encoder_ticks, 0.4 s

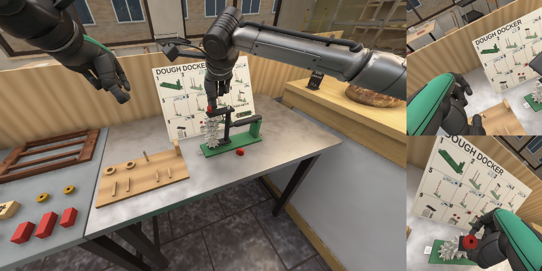R joints 115 12 -83 79 67 -80 58, 623 68 195, 0 1 -100, 99 17 0, 13, tips 10 28 124, 20 65 125, 6 45 70, -10 42 61, -22 41 55. L joints 133 72 -83 125 80 -94 85, 496 243 281, 13 -23 -96, -87 -50 0, 25, tips 16 -19 106, 16 -75 108, 7 -44 74, -10 -40 66, -21 -40 59. Torso joints 135. Base. Head 10 24. Camera 213 16 418, 75 16 -64, 17 -98 -5
3360,2185,1099,2945,2805,1139,2711,13,10,28,124,20,65,125,6,45,70,-10,42,61,-22,41,55,3557,2868,1104,3467,2958,982,3016,25,16,-19,106,16,-75,108,7,-44,74,-10,-40,66,-21,-40,59,135,0,0,2048,2162,2321

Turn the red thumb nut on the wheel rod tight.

3360,2185,1098,2945,2805,1139,2711,17,17,24,124,14,70,125,6,45,70,-10,42,62,-21,41,55,3557,2868,1104,3467,2958,982,3016,25,16,-19,106,16,-75,108,7,-44,74,-10,-40,66,-22,-40,58,135,0,0,2048,2160,2321
